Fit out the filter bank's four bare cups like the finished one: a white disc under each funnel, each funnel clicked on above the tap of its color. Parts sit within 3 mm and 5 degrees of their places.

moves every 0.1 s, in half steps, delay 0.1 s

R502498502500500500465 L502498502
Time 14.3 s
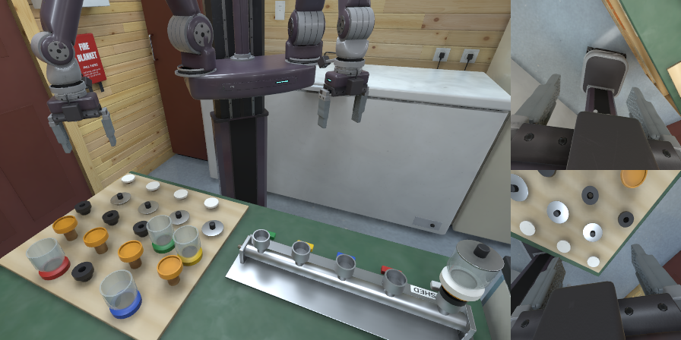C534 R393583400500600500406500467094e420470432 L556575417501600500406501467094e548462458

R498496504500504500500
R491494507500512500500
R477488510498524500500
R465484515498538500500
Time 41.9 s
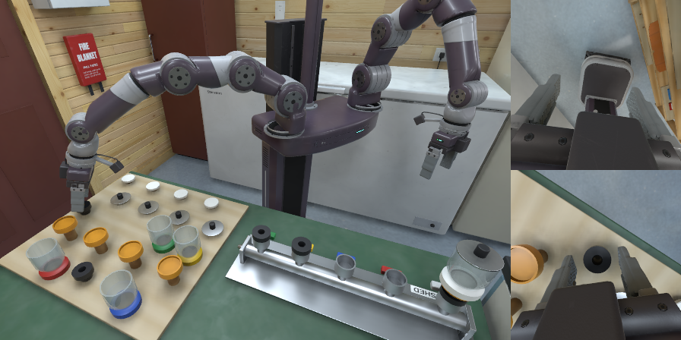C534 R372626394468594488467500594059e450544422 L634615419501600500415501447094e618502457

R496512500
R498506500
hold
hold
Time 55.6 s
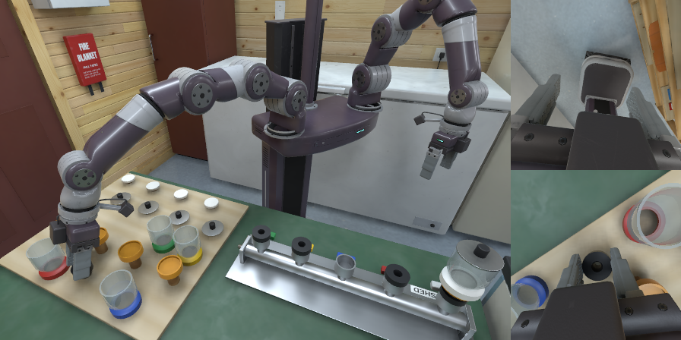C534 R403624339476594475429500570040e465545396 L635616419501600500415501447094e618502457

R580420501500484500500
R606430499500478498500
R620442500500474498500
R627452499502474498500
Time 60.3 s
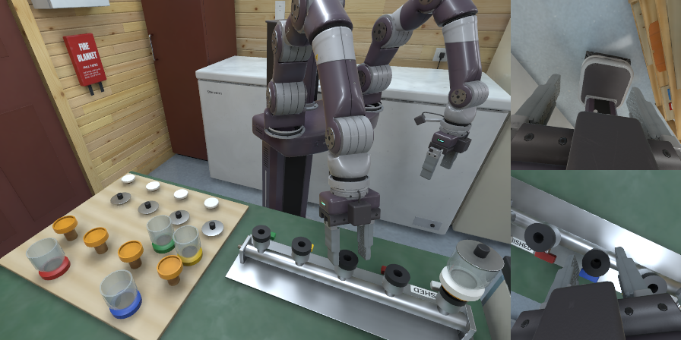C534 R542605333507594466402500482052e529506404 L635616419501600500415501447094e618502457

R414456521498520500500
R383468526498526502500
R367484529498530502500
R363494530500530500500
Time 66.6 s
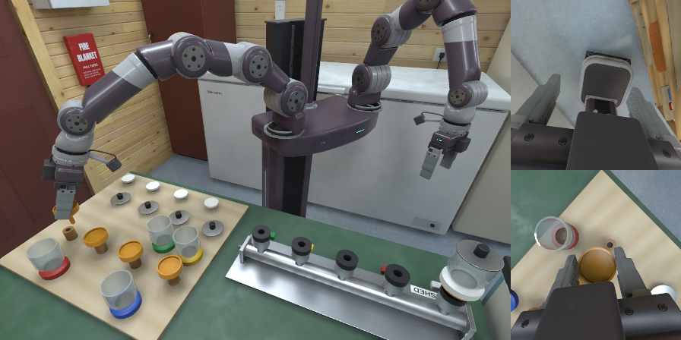C534 R387606366464590477446500584051e463527412 L634616419501600500415501447094e618502457

R631474469500470496500
R631480469500470498500
R633482471500472498500
R633484471500472498500
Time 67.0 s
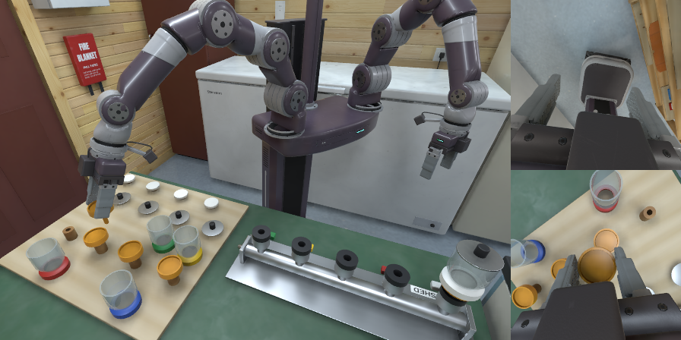C534 R414601359469590470430500571051e479513414 L635616419501600500415501447094e618502457

R633486471500470498500
R633488469500470498500
R633488469500470498500
R635488472500470498500
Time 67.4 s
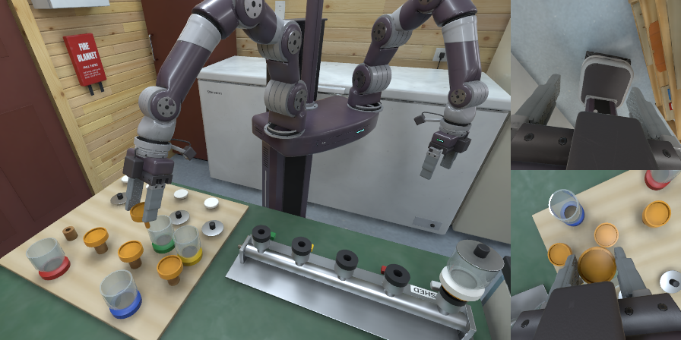C534 R442598352475590464417499556051e493505415 L635616419501600500415501447094e618502457

R635488472500470498500
R635488472500470498500
R635490472500470498500
R635490472500470498500
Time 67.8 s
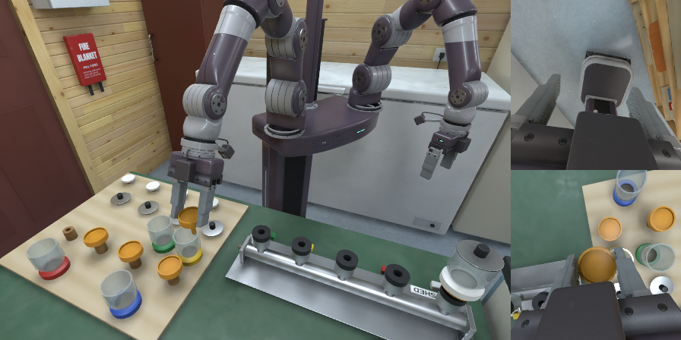C534 R473596345484590460406499535051e507500417 L635616419501600500415501447094e618502457

R635490472500470498500
R635492474500470498500
R635492474498470498500
R637494472498470498500
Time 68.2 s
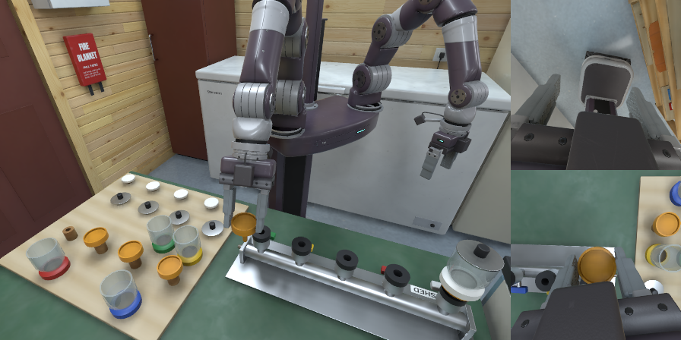C534 R497595339492590458401499517051e514499416 L635616419501600500415501447094e618502457

R637494472500470498500
R637496472500470498500
R635498474500470496500
R635498474498470498500
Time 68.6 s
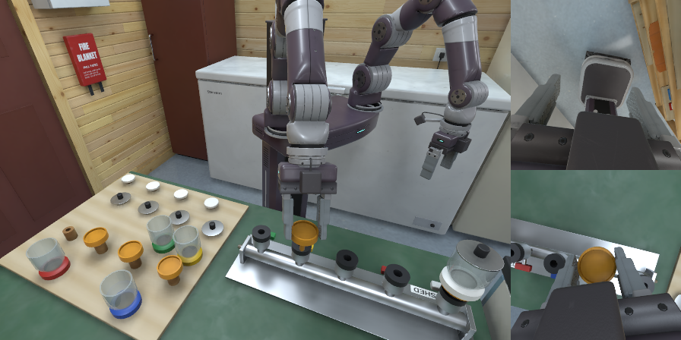C534 R526594333500590457400499496051e523500413 L635616419501600500415501447094e618502457

R635496474498470498500
R626498477498472498500
R612500480500474498500
R584498485500480498500
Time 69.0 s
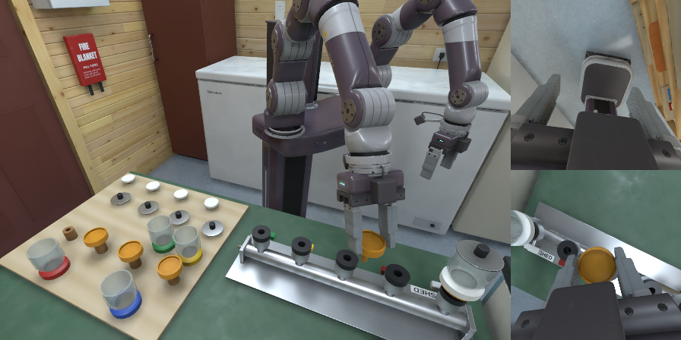C534 R553594327509590458403499476051e532503407 L635616419501600500415501447094e618502457

R555498491498488498500
R526496496498494498500
hold
hold
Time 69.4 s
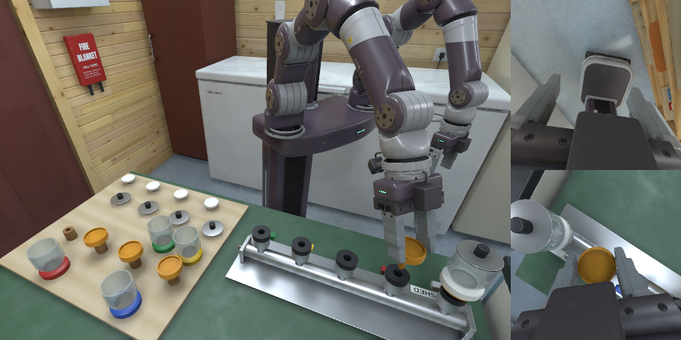C534 R566594324514590459406500466051e537506404 L635616419501600500415501447094e618502457

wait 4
R498498502
hold
hold
hold
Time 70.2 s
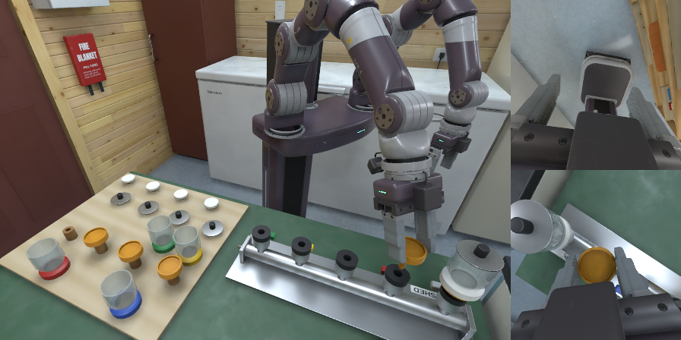C534 R565594324514590459406500466051e537506403 L635616419501600500415501447094e618502457

R500506504
R500516504
R498522504
R498524504
R500524504
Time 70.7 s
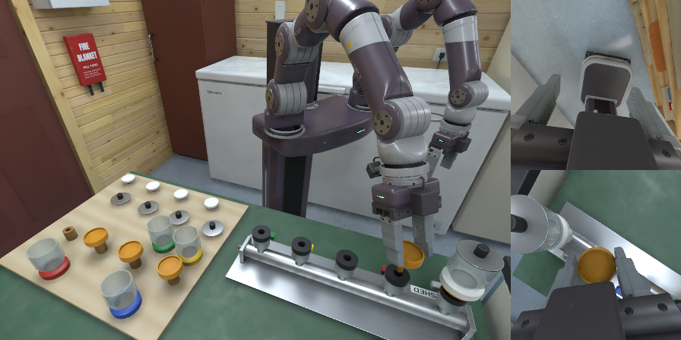C534 R565598324514590459406500466051e537508402 L635616419501600500415501447094e618502457

R500526502
R500524502
R500520502
R500514502
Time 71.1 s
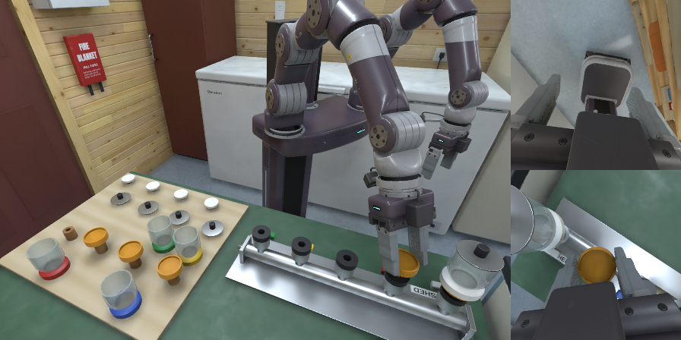C534 R565603324514590459406500466051e538509400 L635616419501600500415501447094e618502457

R500510502
hold
hold
R498500504500500500513
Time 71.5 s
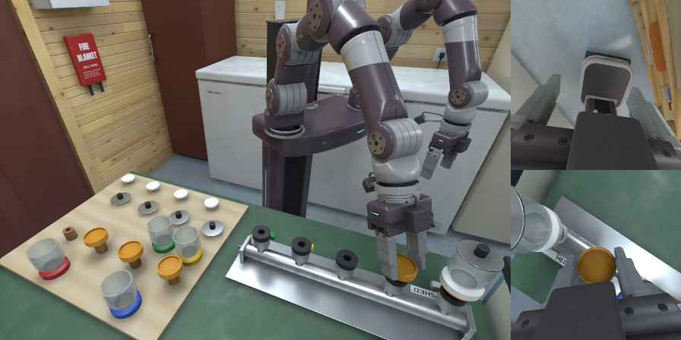C534 R565605324514590459406500466051e538511399 L635616419501600500415501447094e618502457

hold
hold
hold
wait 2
R500484500
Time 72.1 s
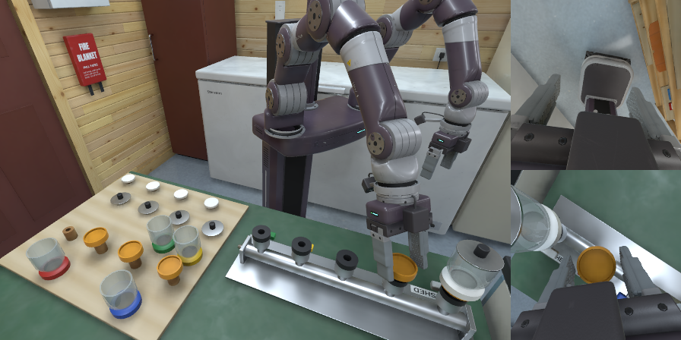C534 R565606324514590459406500466064e538511399 L635616419501600500415501447094e618502457

R498468502
R488456505500502500500
R469450505502508500507
R435456508504516500500
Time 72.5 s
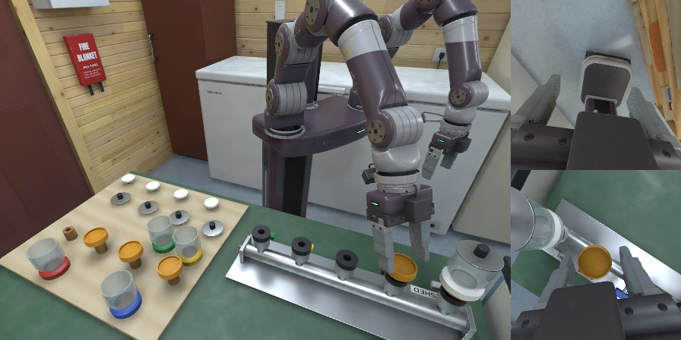C534 R563599325514590459406500467064e537508402 L635616419501600500415501447094e618502457

R402468514506522503500
R380482516506526503500
R370492519508530503500
R366502518508532501500
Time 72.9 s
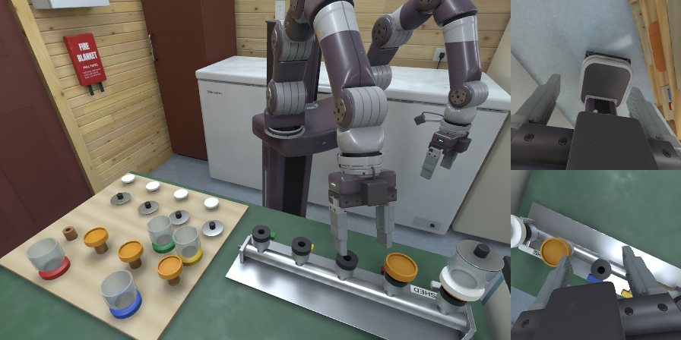C534 R539593328506592461401500486071e527502407 L635616419501600500415501447094e618502457

R366506518508532501500
R368510519508530503500
R368512519508530503500
R368516519508532501500
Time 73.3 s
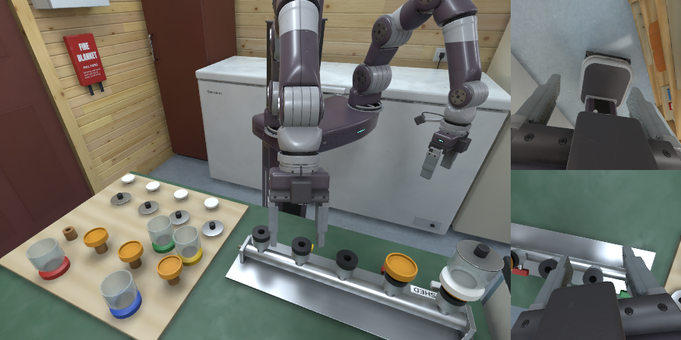C534 R515595331499594465400501505071e520501408 L635616419501600500415501447094e618502457

R368518517508532501500
R370522519508532501500
R370526521508530501500
R371528525506530501500
